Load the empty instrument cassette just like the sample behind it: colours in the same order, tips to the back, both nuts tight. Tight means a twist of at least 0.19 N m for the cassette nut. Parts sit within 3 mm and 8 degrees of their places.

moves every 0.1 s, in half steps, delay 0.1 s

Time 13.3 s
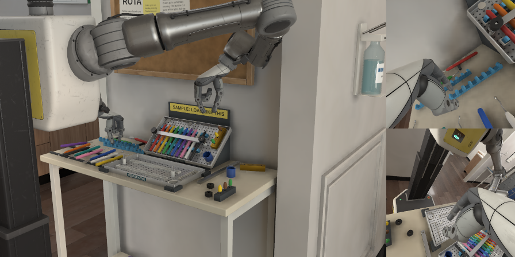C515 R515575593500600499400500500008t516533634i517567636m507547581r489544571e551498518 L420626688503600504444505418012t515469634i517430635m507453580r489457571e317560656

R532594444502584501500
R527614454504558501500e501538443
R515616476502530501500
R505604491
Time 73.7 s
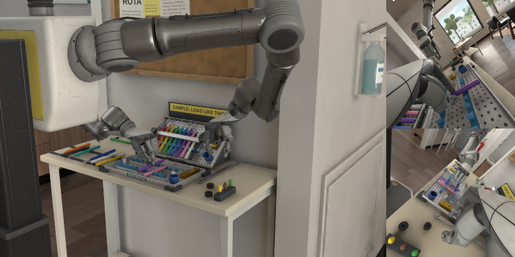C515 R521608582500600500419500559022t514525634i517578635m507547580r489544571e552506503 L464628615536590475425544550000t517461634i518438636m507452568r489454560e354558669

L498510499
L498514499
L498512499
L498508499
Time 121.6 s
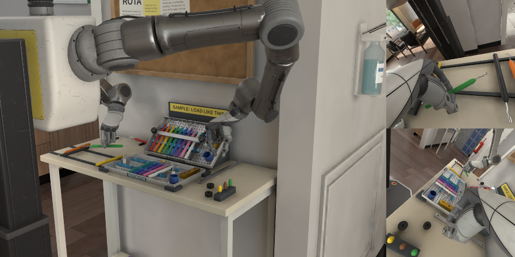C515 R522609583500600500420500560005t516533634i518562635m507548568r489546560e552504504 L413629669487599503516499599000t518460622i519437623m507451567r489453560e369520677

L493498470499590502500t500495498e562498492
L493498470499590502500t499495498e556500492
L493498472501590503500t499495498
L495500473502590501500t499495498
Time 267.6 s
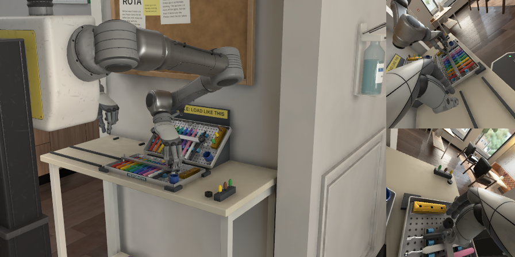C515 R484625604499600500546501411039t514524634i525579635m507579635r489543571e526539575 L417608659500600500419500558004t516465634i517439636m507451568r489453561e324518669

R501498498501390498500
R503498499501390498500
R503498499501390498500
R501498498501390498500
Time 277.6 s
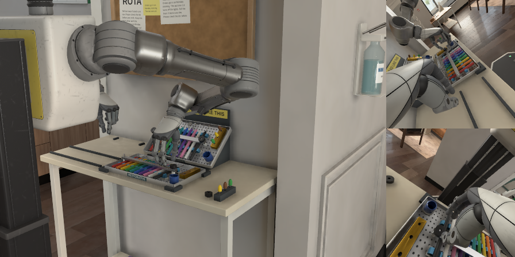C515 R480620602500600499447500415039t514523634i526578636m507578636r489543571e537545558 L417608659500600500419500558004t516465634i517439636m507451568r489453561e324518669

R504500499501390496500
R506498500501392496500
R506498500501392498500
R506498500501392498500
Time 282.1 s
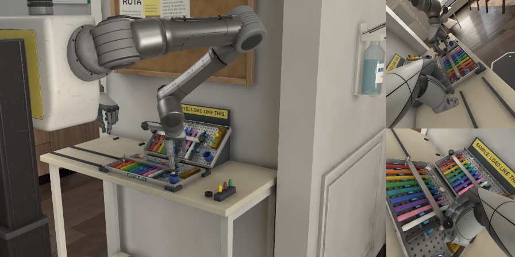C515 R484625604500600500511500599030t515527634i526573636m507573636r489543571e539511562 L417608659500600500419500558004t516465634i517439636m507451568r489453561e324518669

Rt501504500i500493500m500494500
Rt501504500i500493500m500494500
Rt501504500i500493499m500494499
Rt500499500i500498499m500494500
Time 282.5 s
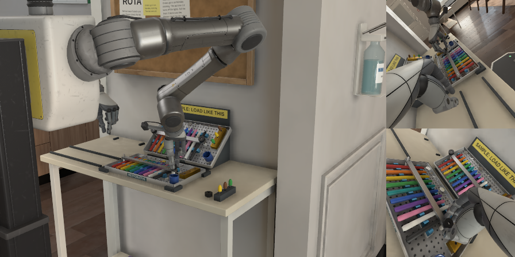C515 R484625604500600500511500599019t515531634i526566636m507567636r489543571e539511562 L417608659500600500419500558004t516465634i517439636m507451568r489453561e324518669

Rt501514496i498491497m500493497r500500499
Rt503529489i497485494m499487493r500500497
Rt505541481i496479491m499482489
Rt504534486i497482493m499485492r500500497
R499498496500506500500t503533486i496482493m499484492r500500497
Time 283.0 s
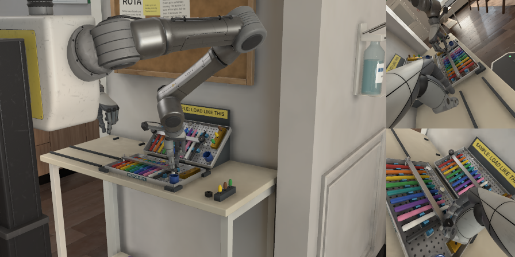C515 R484625604500600500511500599015t516533634i527563635m508565635r489543569e539511562 L417608659500600500419500558004t516465634i517439636m507451568r489453561e324518669

R499496496500518500500t504533486r500500497
R499498496500530500500t504534485m498483491r500500497
R501498496500540500500t504537483i495480491m498481490r500501497
R501498496500542500500t504537483r500501497
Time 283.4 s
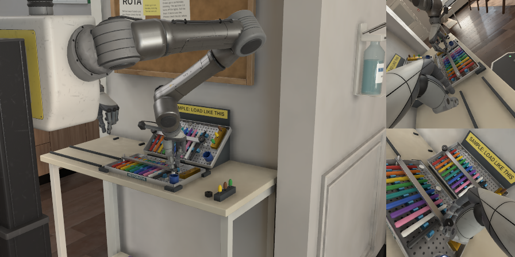C515 R484625604500600500526500596015t516533634i527563636m507565635r489543565e538514563 L417608659500600500419500558004t516465634i517439636m507451568r489453561e324518669

R501498496500538500500t504537483r500501497
R499498496500526500500t504537483r500501498
Rt504537483
Rt504537483r500502499
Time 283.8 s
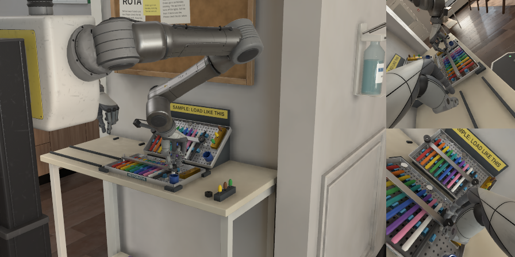C515 R484625604500600500548500588015t516533634i526563636m508565635r489545561e537519564 L417608659500600500419500558004t516465634i517439636m507451568r489453561e324518669

Rt504537483
Rt504537483
R501498496500514500500t504537483
R501498496500538500500t504537483
R501498496500566500500t504537483e477540528
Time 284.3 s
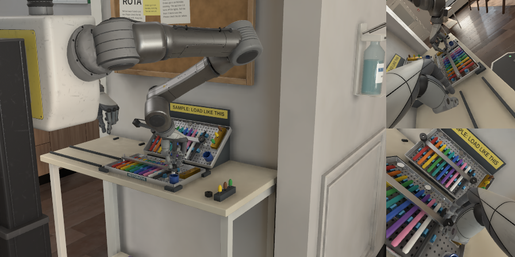C515 R484625604500600500554500584015t516533634i526563636m508565635r489547560e537521565 L417608659500600500419500558004t516465634i517439636m507451568r489453561e324518669

R501498496500592500500t504537483
R501498496498608499500t504537483
R500498494498614499500t504537483e462554535
R500498494498612499500t504537483e452512551
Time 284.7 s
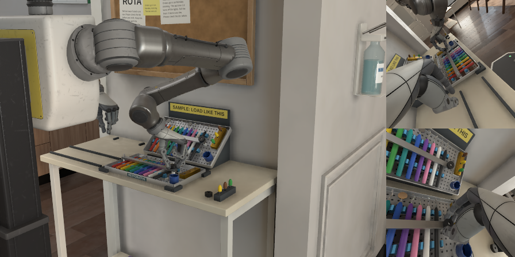C515 R484625604499600500595501532015t516533634i526563636m508565635r489547560e532532570 L417608659500600500419500558004t516465634i517439636m507451568r489453561e324518669

R500498494498612499500t504537483e454486552
R500498494500614500500t504537483i496481492e470494532
R500498494500614500500t504537483e487504512
R500498494500612500500t504537483e499516497
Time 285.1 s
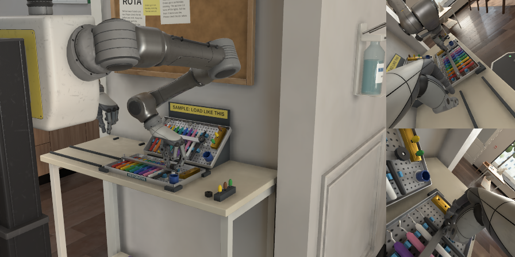C515 R484625603500600500588500453015t516533634i526563635m508565635r489547560e524533579 L417608660500600500419500558004t516465634i517439636m507451568r489453561e324518669

R499498496499614502500t504537483
R499498496499614502500t504537483
R499498496499614502500t504537483
R499498496502610501500t504537483
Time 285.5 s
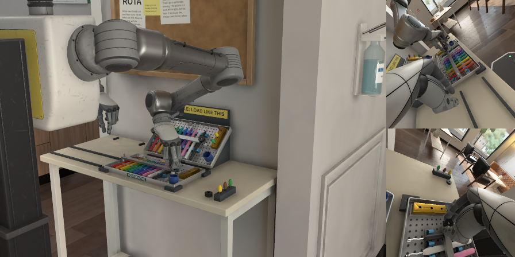C515 R484625603500600499525499403015t516533634i525563636m508565635r489547560e526539575 L417608659500600500419500558004t516465634i517439636m507451568r489453561e324518669

R499498496502602501500t504537483
R499496496502594501500t504537483
R499496497502582501500t504537483
R499498497502572501500t504537483e527528440
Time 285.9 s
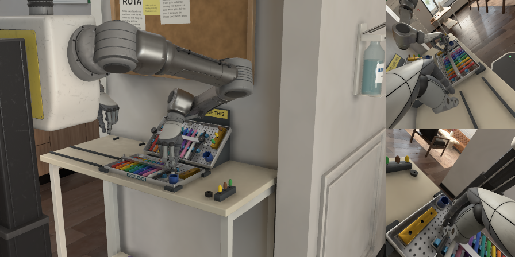C515 R484625603501600499455499410015t516533634i525563636m508565635r489547560e533546564 L417608659500600500419500558004t516465634i517439636m507451568r489453561e324518669

R499496497504564501500t504537483
R501496498504558501500t504537483
R501496498502554501500t504537483
R499496497501554503500t504537483
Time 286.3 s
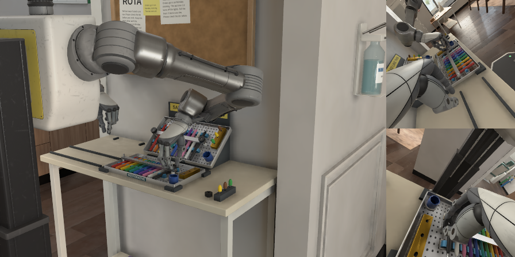C515 R484625603500600500421500439015t516533634i525563636m508565635r489547560e538550552 L417608659500600500419500558004t516465634i517439636m507451568r489453561e324518669

R501496498502554501500t504537483
R501496498502554501500t504537483
R501498498502554501500t504537483
R501496498502554501500t504537483i497482492
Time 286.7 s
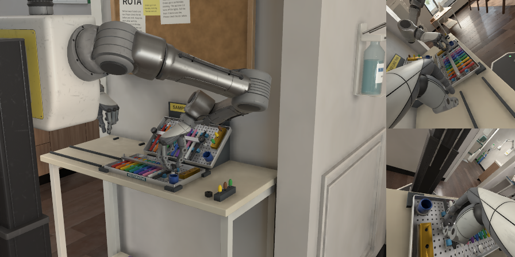C515 R484625603500600500403500478015t516533634i525563635m508566635r489547560e543552540 L417608659500600500419500558004t516465634i517439636m507451568r489453561e324518669

R501496498502554501500t504537483m497480490
R501496498502554501500t504537483i497483493
R501496498502554501500t504537483m499481490
R498496499502554501500t504536483m502486492
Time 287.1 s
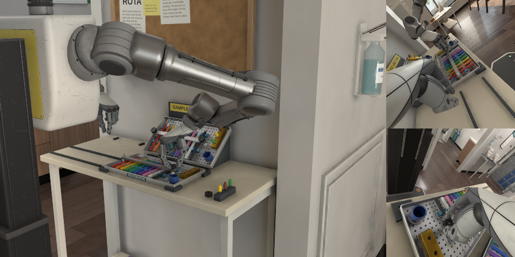C515 R484625603500600500401500515012t516535633i528562635m504563634r489547560e546551530 L417608659500600500419500558004t516465634i517439636m507451568r489453561e324518669

R499496497502552501500t503535483m502485492
R499496497500546500500t503535483m500483491
R499496497500538500500t503535484
R498496499500530500500t503535484
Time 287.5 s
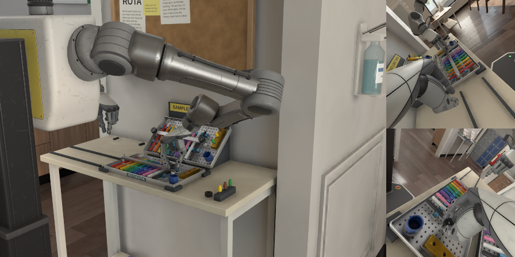C515 R484625603500600500410500543012t516535633i528562635m506565635r489547560e547550525 L417608659500600500419500558004t516465634i517439636m507451568r489453561e324518669

R498496499502524501500t503535484
R498496499502516501500t503535484
Rt503535484
Rt503535484
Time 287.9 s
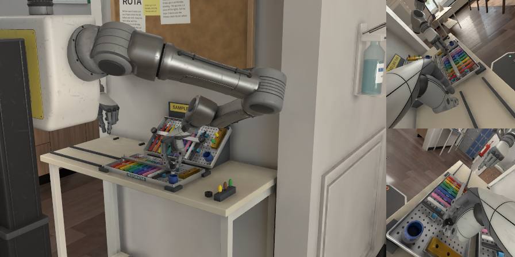C515 R484625603500600500416499555012t516535633i528562635m505565635r489547560e548548523 L417608659500600500419500558004t516465634i517439636m507451568r489453561e324518669

Rt503535484
Rt503535484i494482492
Rt501519494i496491497m500490496
Rt500501500i499500500m500499500
Rt500499500i500501500m500501500
Ri500501500
Rt500501499i500501499m500501499
Rt500500499
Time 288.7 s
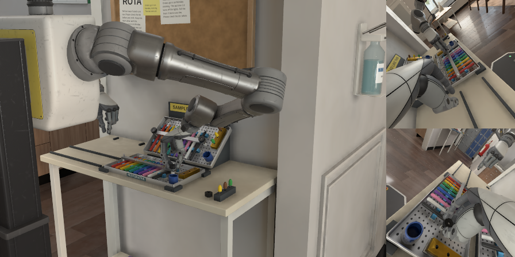C515 R484625603500600500417499555017t515532634i529564636m505567635r489547560e548548523 L417608659500600500419500558004t516465634i517439636m507451568r489453561e324518669

Rt500497500i500505500m500505500
Rt499494500i498511500m500507500r500498505
Ri498511500m501506501r500497507
Rt500499501i497505500m501502501r500497507
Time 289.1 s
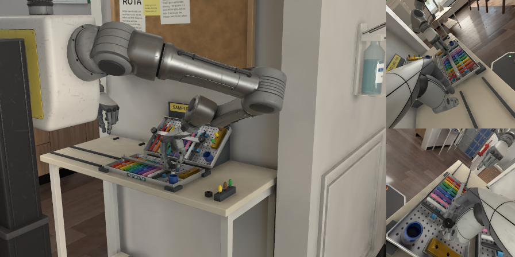C515 R484625604500600500417499556025t515529633i529569635m505571635r489546562e548548523 L417608659500600500419500558004t516465634i517439636m507451568r489453561e324518669

Ri498500500m501500500r500499506
Ri499498500
hold
Rr500500501
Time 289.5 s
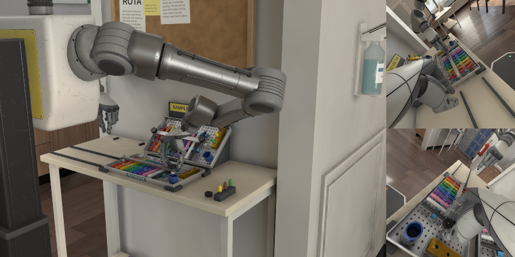C515 R484625604500600500417499556030t515528634i526574635m507573635r489543570e548548523 L417608659500600500419500558004t516465634i517439636m507451568r489453561e324518669

hold
R499492497t500497499i500502500m500503500 L496498499i499495499m500502513r500505509
R499482497t500497499 L492498499t499504500i499492499
R501468496t500498500 L475496504t499507500i499489500r500503508
R503454492501496498500 L449494512t498510500i499489500r500499504
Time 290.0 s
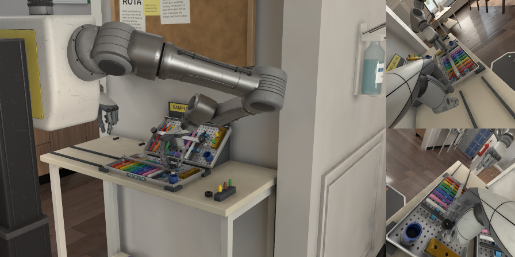C515 R484623603500600500417499556034t515526634i526575635m507576635r489543571e548547522 L416608660500600500419500558007t516467634i517433635m507453579r489458569e323518669

R512456479500482500500 L423492520t498510500i499489500
R525474460500460500500 L402492525t499508500i500492500
R542492441498438499500 L391492527
R554500424498422499500 L388492529
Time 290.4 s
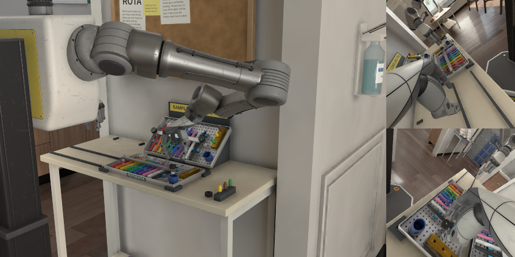C515 R488616598500600501408500539034t514526634i526575635m507576635r489543571e550543519 L399607664500600500419500558025t514478634i516421636m507453581r489457571e312515663

R562500414497412501500 L395492527
R563500410497408501500 L412496522
R563502410498406499500 L438504514
R563506410498406499500 L463514508
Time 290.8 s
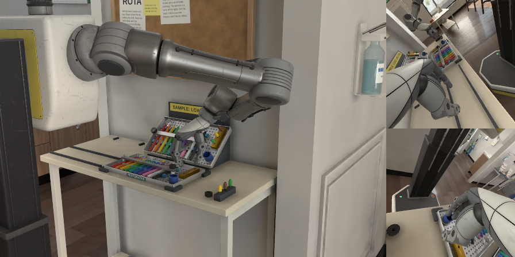C515 R500616581500600501402500478034t514526634i526575635m507576635r489543571e551541514 L379606670501600500419500558026t514479634i516420636m507453581r489457571e300509653

R561520416498412499500 L483514505
R554544424496422499500
R540554440496440499500 L499500497
R524544462496462499500
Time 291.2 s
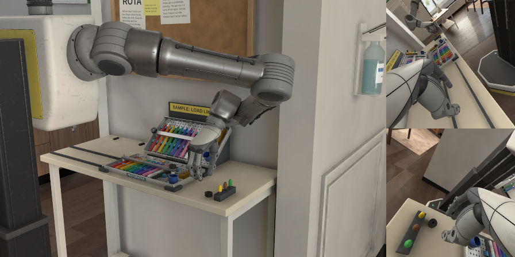C515 R511622565499600501431500428034t514526634i526576635m507576635r489543571e551539512 L376608671500600500419500558026t514479634i516420636m507453581r489457571e298509652

R511526481499482497500
R503512492
hold
hold
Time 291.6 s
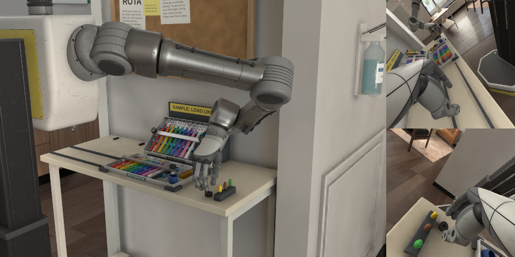C515 R514627561500600501440500420034t514526634i526576635m507576635r489543571e551541513 L376608671500600500419500558026t514479634i516420636m507453581r489457571e298509652

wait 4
L499498497
hold
hold
hold
R501506498500498500500
R499516497
R499524497
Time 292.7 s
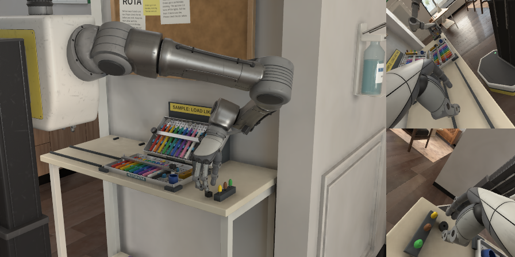C515 R514627561500600500440500420034t514526634i526575635m507576635r489543571e551541513 L376608671500600500419500558026t514479634i516420636m507453581r489457571e298509652

R499526497
R501520498
R501514496
hold
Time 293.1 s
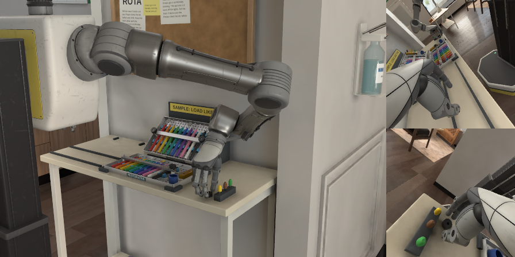C515 R514632561500600500441500419034t514526634i526575635m507576635r489543571e550544514 L376608671500600500419500558026t514479634i516420636m507453581r489457571e298509652

hold
hold
Rt501504500i500497500m500497500
Rt501505500i500496500m500496500
Rt501505500i500496500m500496500
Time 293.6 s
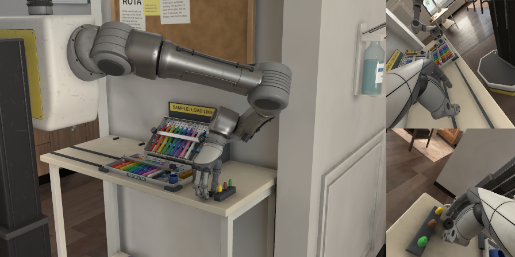C515 R514633561500600500441500419033t515526634i526575635m507575635r489543571e550544514 L376608671500600500419500558026t514479634i516420636m507453581r489457571e298509652

Rt501504500i500496500m500496500
Rt501504500i500496500m500496500
Ri500496500m500496500
Rt501504500i500495500m500496500
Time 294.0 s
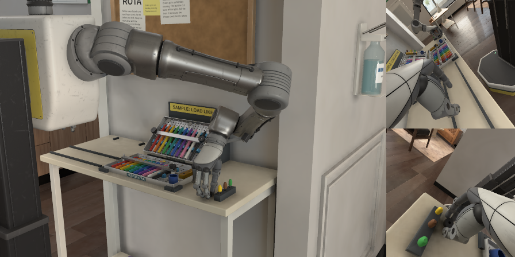C515 R514633561500600500441500419021t516532634i526570635m507570635r489543571e550544514 L376608671500600500419500558026t514479634i516420636m507453581r489457571e298509652

Rt500499500i499500500m500495500
Rt500503499i499499499m500499499
Rt501508498i499497499m500499499r500500498
Rt501510498m500499499r500500497
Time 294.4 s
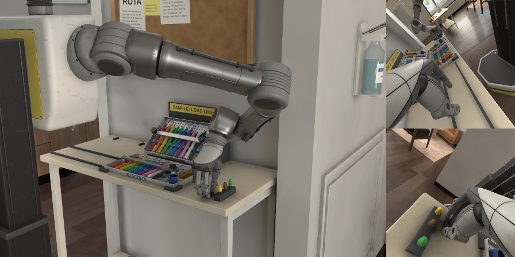C515 R514633561500600500441500419019t515532634i525568635m507567635r489543571e550544514 L376608671500600500419500558026t514479634i516420636m507453581r489457571e298509652

Rt501507498r500500497
R499494497t500507498i500496499m500497499r500500497
R499486497t500506498r500500497
R498466499500498500500t500506499r500500497
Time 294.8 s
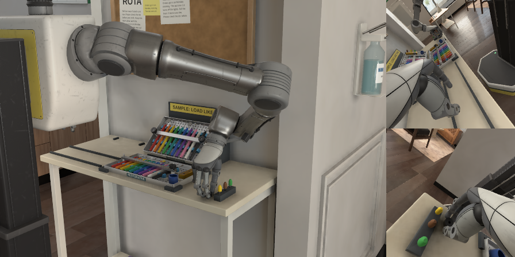C515 R514633561500600500441500419018t516534634i526568636m507568635r489543568e550544514 L376608671500600500419500558026t514479634i516420636m507453581r489457571e298509652

R497440501500494500500t500506499r500501497
R488434511500482500500e507464524
R472446526500464500500t501508498i499494499m500496499r500501497
R456466542499444502500t501510497i499494498m500495498
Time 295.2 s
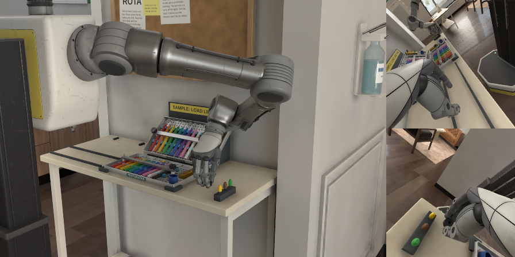C515 R513623562500600501445501416018t516534634i526568635m507568635r489544564e551539515 L376608671500600500419500558026t514479634i516420636m507453581r489457571e298509652

R445484555498426499500t501511497i499494498r500501498
R438496561498416499500t501511497
R433498564500412500500t501511497r500501499e455496645
R431498563500412500500t501511497r500501499e445472650
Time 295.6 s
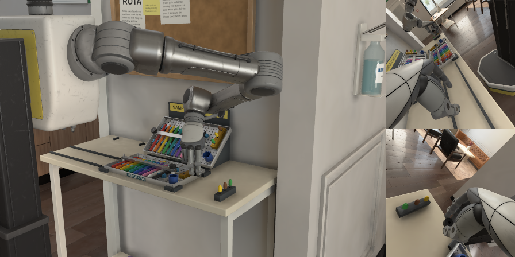C515 R502619573499600500491500400017t516534634i526567635m507567635r489545561e547540537 L376608671500600500419500558026t514479634i516420636m507453581r489457571e298509652

R434498562501412498500e435452649
R436498562501412498500e426462633
R436498562500414500500e417458621
R435498560500412500500e416456608
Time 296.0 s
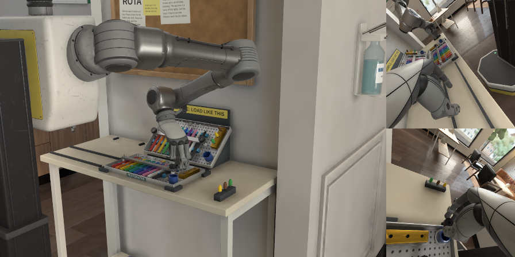C515 R489619586500600500552500415017t516534634i526567635m507567635r489546560e535533566 L375608671500600500419500558026t514479634i516420636m507453581r489457571e298509652

R436498560502412501500e418462590
R436498562502412501500e419470575
R436498562502412501500e423470564
R435498560500414500500e428472553
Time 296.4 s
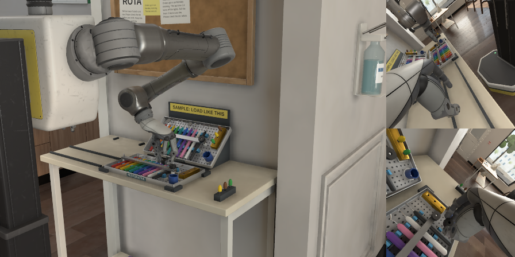C515 R475619600500600499593500463017t516534634i526567635m507567635r489546560e517525586 L375608671500600500419500558026t514479634i516420636m507453581r489457571e298509652

R435496560502414501500
R436498562502412501500
R436498562502412501500e459476526
R436498562501412503500e469478517
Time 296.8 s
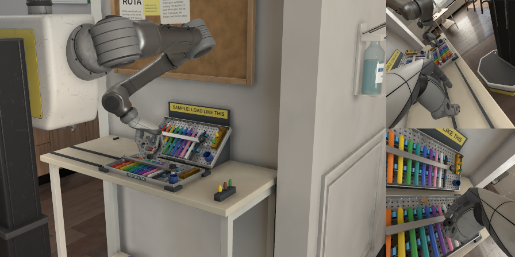C515 R462619613501600499597500525017t516534634i526567635m507567635r489546560e503518596 L376608671500600500419500558026t514479634i516420636m507453581r489457571e298509652

R436496562501412503500
R436496560503412503500
R436498560503414503500
R440496557501418503500
